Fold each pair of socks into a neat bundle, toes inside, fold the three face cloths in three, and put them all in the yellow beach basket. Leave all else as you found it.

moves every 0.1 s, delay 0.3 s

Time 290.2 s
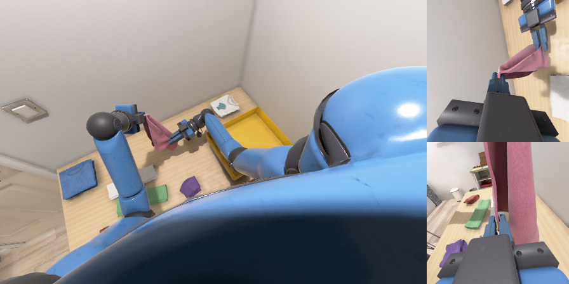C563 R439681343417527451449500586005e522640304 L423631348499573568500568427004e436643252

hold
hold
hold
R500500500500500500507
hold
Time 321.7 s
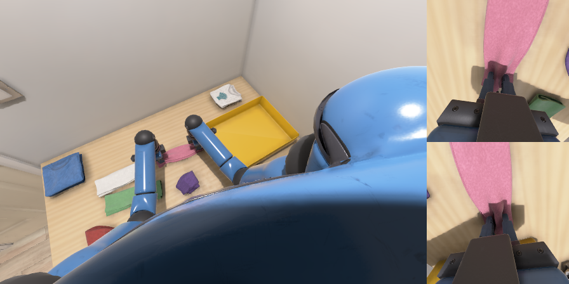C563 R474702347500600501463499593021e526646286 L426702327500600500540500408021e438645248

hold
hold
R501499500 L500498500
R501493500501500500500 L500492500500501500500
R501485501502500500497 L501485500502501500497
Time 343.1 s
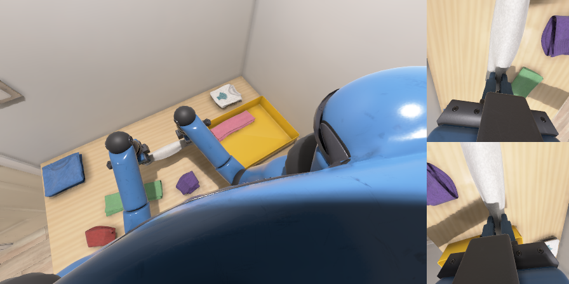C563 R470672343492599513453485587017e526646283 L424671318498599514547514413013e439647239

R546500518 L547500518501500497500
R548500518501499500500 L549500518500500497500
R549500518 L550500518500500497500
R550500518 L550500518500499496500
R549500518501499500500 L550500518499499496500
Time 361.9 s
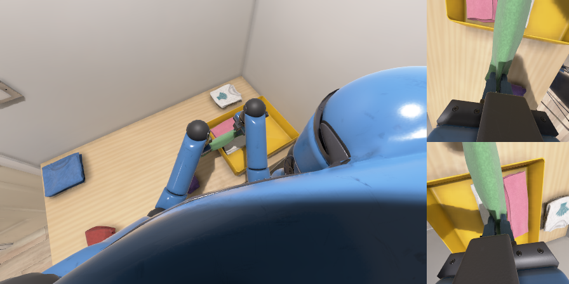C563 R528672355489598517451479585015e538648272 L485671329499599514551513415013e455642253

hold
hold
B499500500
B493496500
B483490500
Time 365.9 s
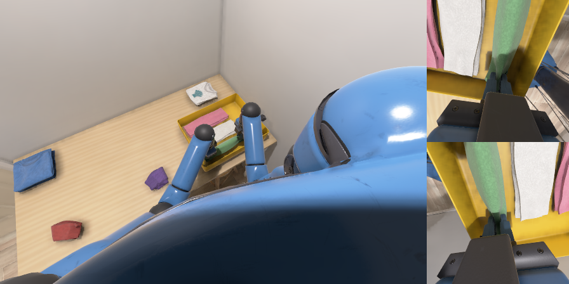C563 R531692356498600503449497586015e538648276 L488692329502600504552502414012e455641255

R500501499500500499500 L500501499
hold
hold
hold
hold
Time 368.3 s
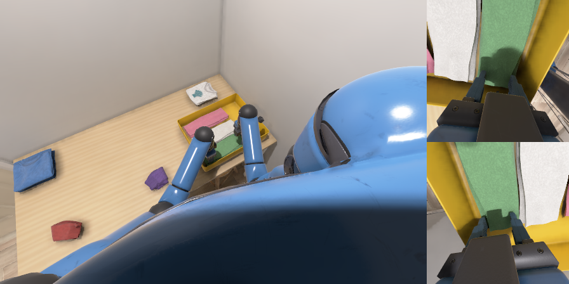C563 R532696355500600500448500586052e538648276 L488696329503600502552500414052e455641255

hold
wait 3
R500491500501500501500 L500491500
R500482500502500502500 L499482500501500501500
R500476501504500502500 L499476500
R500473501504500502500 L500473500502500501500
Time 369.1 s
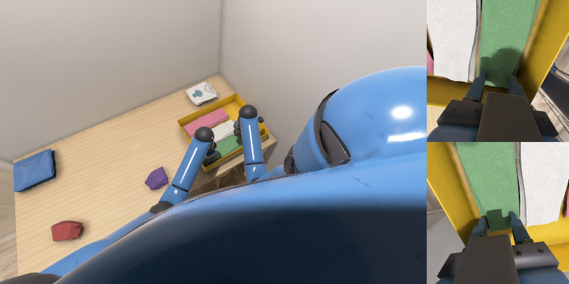C563 R532694355499600501448498586052e538648276 L488694330503600503552501414052e455641255

R499474501504500503500 L500474501502500502500
R498478501504500503500 L498478501502500502500
R494483499504501502500 L492483499503500501500
R488487496504501502500 L484487495503501501500
R479489492504501502500 L473489491502501502500
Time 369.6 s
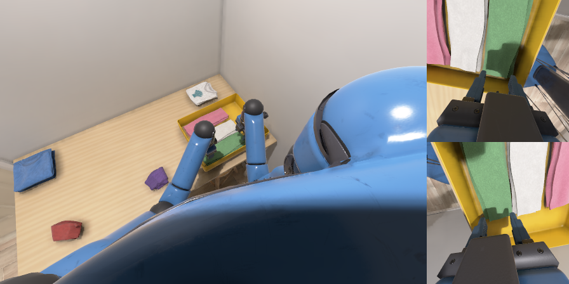C563 R531681356495600508449490585052e538648275 L488681330500600506552505415052e456641255

R471490489504501502500 L464490488502501502500
R468493487503501502500 L459494484502501502500
R469496487502501502500 L459496483502502502500
R470498487501501501500 L460498483502502501500
R470499487 L461500483502502501500
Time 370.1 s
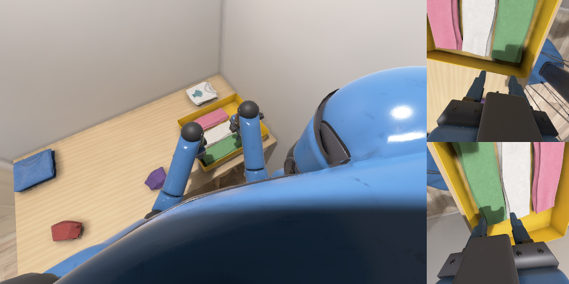C563 R517675351491598516451482585052e539648270 L470675324498599512550511414052e450645247

R470500486 L461501483501502502500
R469500485499501501500 L459500482501502502500
R467500485 L457500480501502502500
R466500485499500500500 L456500480501502502500
R465500484499500500500 L456500480501503501500
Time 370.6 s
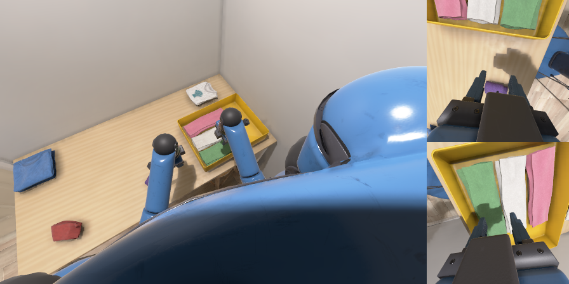C563 R500675343491598517453481586052e540648268 L447675313496599515546515412052e443648233

R465500484499501500500 L455501479501503501500
R466499485 L454501479501503502500
R466499485499500500500 L454500479501503502500
R466500484499500500500 L454500479500503502500
R467500484498501500500 L454501479500503502500
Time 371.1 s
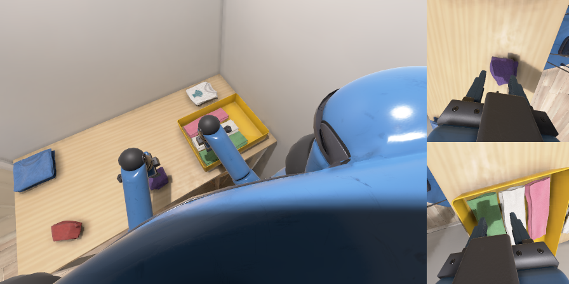C563 R483675335492598516454482587052e538648271 L425675303496598517541517410052e442648221

R468500486 L455501479500503502500
R469500486499500500500 L456500480500502502500
R471500486499500500500 L457500481500502502500
R473499487498500500500 L459501481500503502500
R474500487498500500500 L460502480499503501500
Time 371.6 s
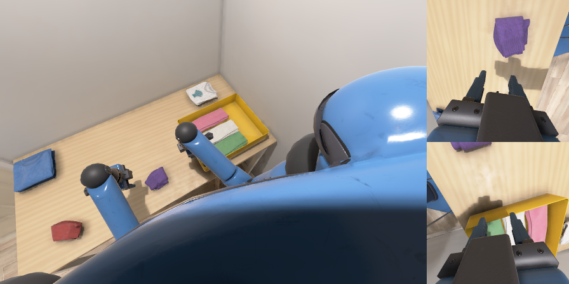C563 R465675326493599514454484588052e530647276 L400675291495598518535519408052e444648219

R474501487498501500500 L459501479498502501500
R474502486498501500500 L459502476498503501500
R475503485498500500500 L459503473497503500500
R475504484497500500500 L459505471496503500500
R475505483497501500500 L459505470496503500500
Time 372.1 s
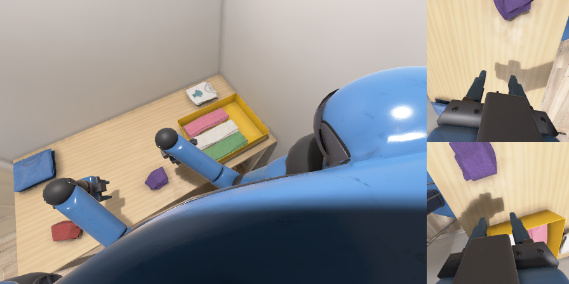C563 R448676318494599511455488589052e520646279 L375677277495598517529518406052e440648224

R476505483497501500500 L460505468496503500500
R477505483496500500500 L461505468495503500500
R479506484496500500500 L463506468495503499500
R480506484497501500500 L465506470495503499500
R482505485497501500500 L468505472495502500500
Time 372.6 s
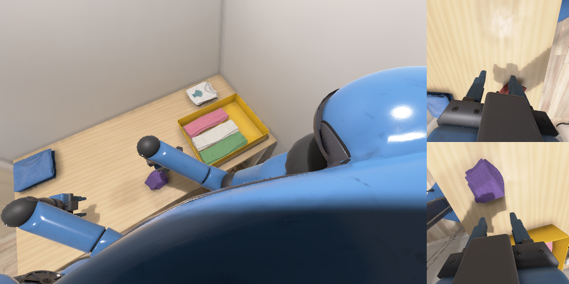C563 R436679310495600505456493589052e511643280 L356679262497599511524511404052e428647228

R484505487497500500500 L472504474496502500500
R486505488498500501500 L477504477496502499500
R489504490498500501500 L480503480496502499500
R492503493498500500500 L485502484
R494502495 L490502489498501500500
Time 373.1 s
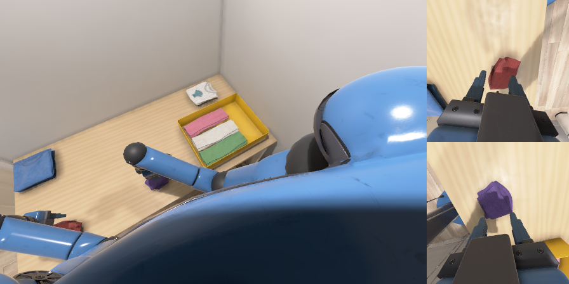C563 R427682302495600500457498590052e505641280 L339682246499600503520503402052e415644229

R497501497 L495501494
hold
hold
hold
hold
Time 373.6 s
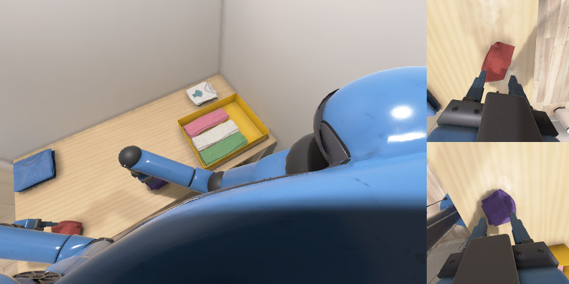C563 R424683299495600498457500590052e502640280 L334683241500600500518500402052e411643228

hold
L500500501
hold
hold
hold
R501502500500497500540 L501501501500500500540
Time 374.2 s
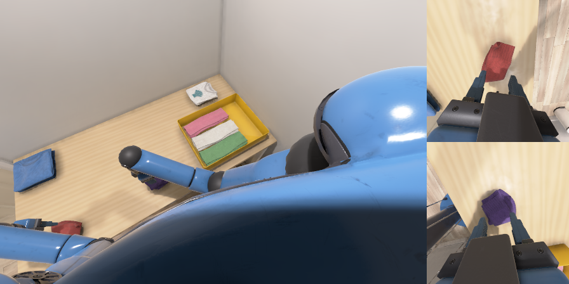C563 R424683299495600498457500590052e502640280 L335683241500600500518500402052e411643228

R501504499500494499540 L502504502500500500540
R502506499501491498540 L503507502500500500540
R502507499501489498540 L503508502500500500540
R502509499501489498540 L503509502500500500534
R502510499501490499500 L502511502
R502511499501492499500 L502511502
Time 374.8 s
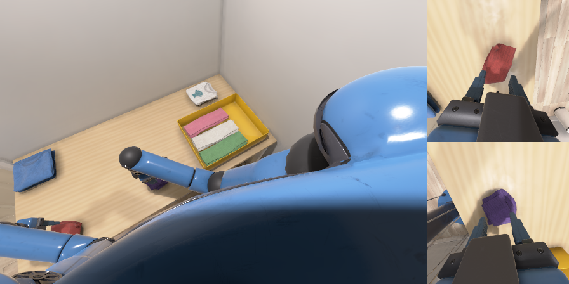C563 R425686299498600499446500584068e502640280 L335686242500600500518500402075e413643228

R502512499501495499500 L502511501
R500512499 L501513500
R500514500500499500500 L500514500
R500515500 L500515500
R500517501 L500516500
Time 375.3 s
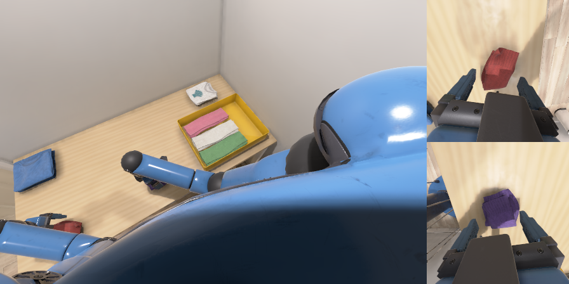C563 R425692298500600500436500576094e503640279 L336693243500600500518500402094e414644228

R500516501 L500516500
R500515501 L500515500
R500512500 L500512500
R500508500 L500508500
R500504500 L500504500
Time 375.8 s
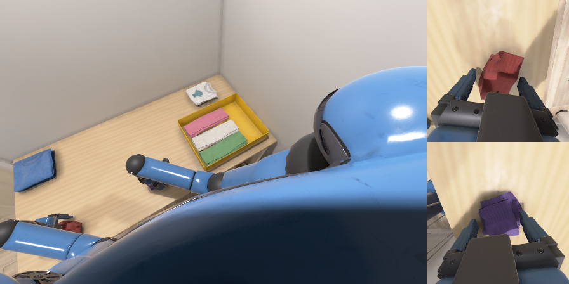C563 R425700299500600500435500576094e503640279 L336701243500600500518500402094e415644228

hold
hold
R500500500500500500497 L500499500500500500497
hold
hold
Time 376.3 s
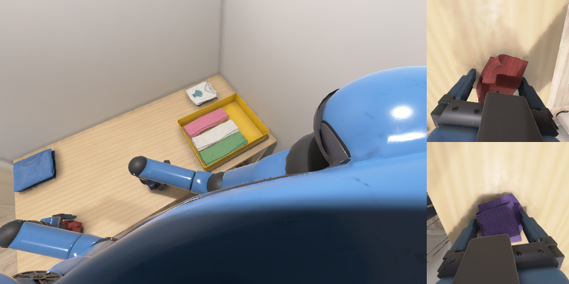C563 R425703299500600500435500576094e503640279 L336704243500600500518500402094e415644228

hold
R501500500500500500497 L500500500500500500497
hold
R500500500500500500497 L500500500500500500497
hold
R500500500500500500497 L500499500500500500497
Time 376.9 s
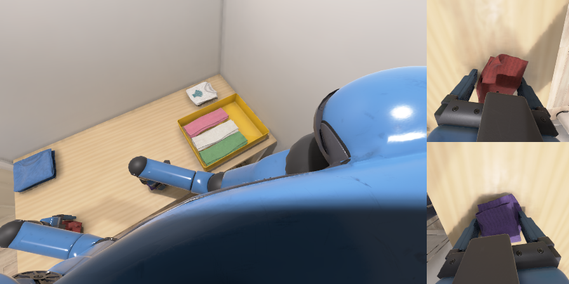C563 R425703299500600500435499576085e503640279 L336704243500600500518500402085e415644228

hold
R500500499500500500497 L500500500500500500497
hold
R501500500499500499497 L501500500500500500497
hold
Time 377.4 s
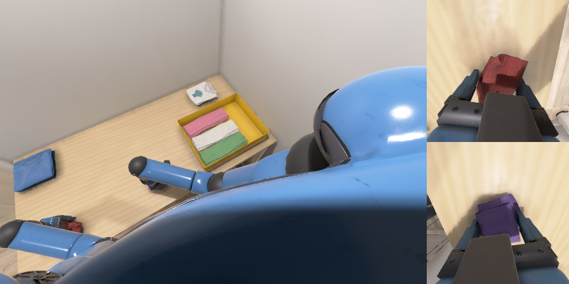C563 R425703299499600501435499576079e503640279 L336704243500600500518500402079e415644228

R500500500500500500497 L500499500500500500497
hold
R500500500500500500497 L500500500500500500497
hold
R500500500500500500497 L500500500500500500497
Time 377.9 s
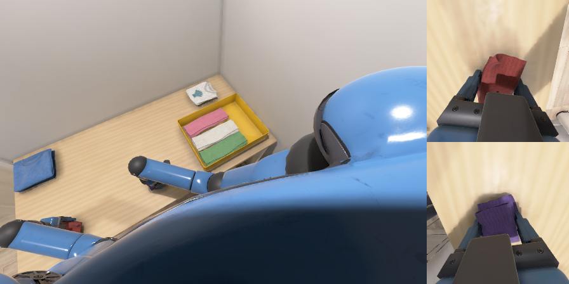C563 R425703299500600500435500576070e503640279 L336704243500600500518500402070e415644228

hold
R500500500500500500497 L500499500500500500497
hold
R500500500500500500497 L500500500500500500497
hold
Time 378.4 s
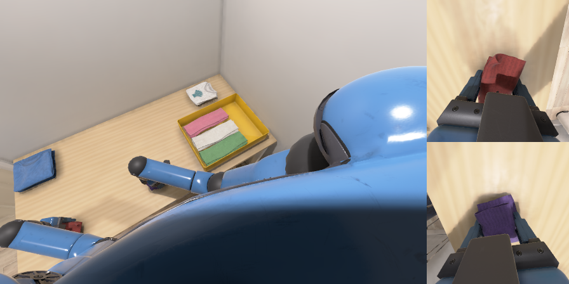C563 R425703299500600500435500576064e503640279 L336704243500600500518500402064e415644228

R501500499500500500497 L500500500500500500497
hold
R500500500500500500497 L500499500500500500497
hold
R500500500500500500497 L500500500500500500497
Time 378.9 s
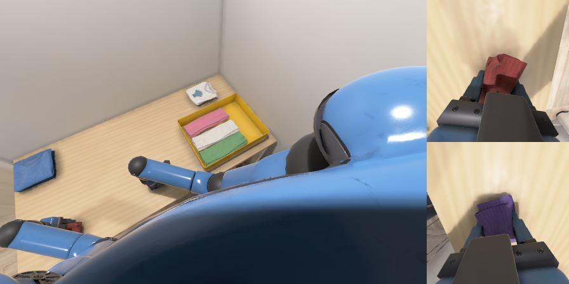C563 R425703299500600501435500576058e503640279 L336704243500600500518500402059e415644228

hold
R500500500499500500497 L501500500500500500497
hold
R500500500500500500497 L500500500500500500497
hold
